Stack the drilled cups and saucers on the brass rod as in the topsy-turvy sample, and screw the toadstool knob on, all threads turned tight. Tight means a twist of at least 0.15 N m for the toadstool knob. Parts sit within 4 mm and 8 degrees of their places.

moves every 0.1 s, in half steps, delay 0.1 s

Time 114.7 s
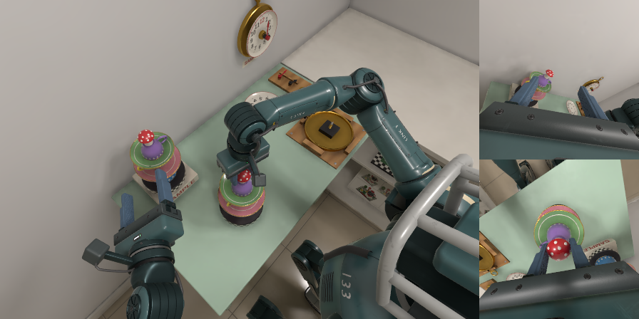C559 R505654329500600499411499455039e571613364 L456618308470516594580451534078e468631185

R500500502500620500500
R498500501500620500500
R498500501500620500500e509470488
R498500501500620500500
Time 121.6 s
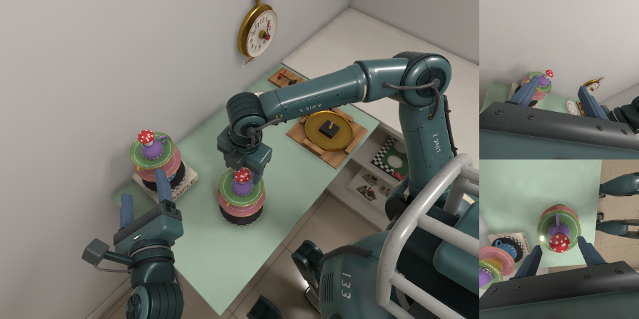C559 R505646329500600500581500442070e579583343 L456618308470516594580451534078e468630184

R557454538
R572466550
R575472555e574502542
R575474555e574508542
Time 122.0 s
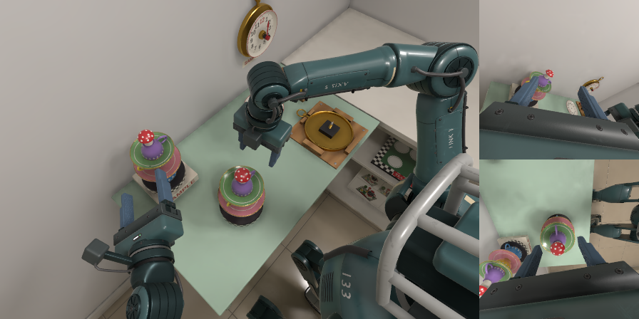C559 R516636336500600500582501442070e591580347 L456618308470516594580451534078e468630184

R574476553e572510536
R564480544e561514531
R547484534e542520531
R526492519
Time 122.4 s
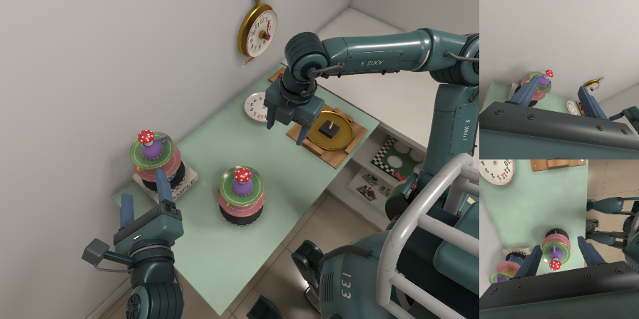C559 R531631347499600500582501442070e606583355 L456618308470516594580451534078e468630184

hold
hold
hold
hold
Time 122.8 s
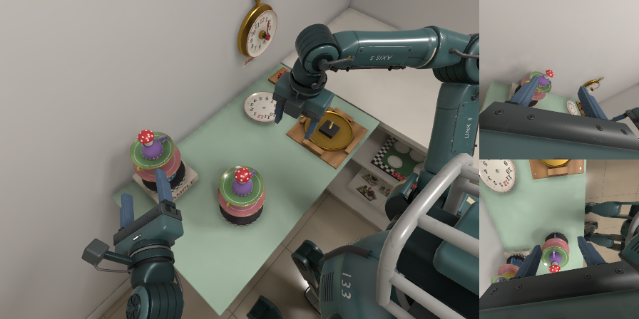C559 R534630350500600500582500442070e609584357 L456618308470516594580451534078e468630184

hold
hold
hold
hold
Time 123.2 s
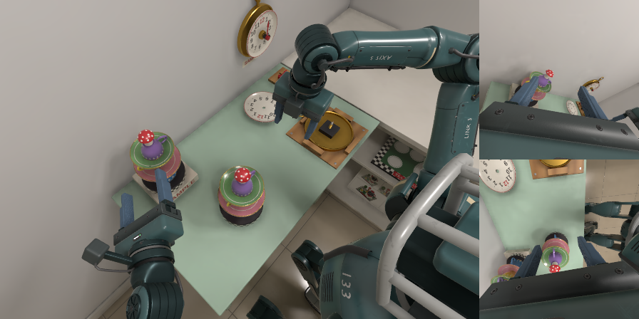C559 R534630350500600500582500442070e609584357 L456618308470516594580451534078e468630184

hold
hold
hold
hold
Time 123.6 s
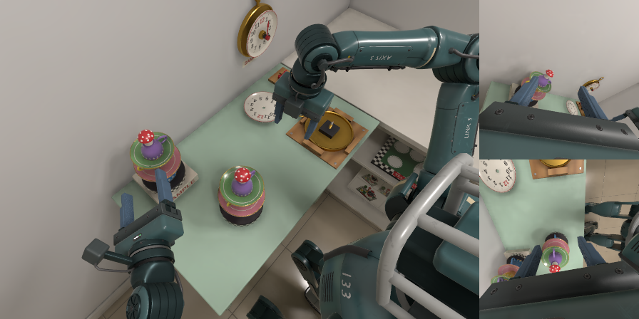C559 R534630350500600500582500442070e609584357 L456618308470516594580451534078e468630184

done
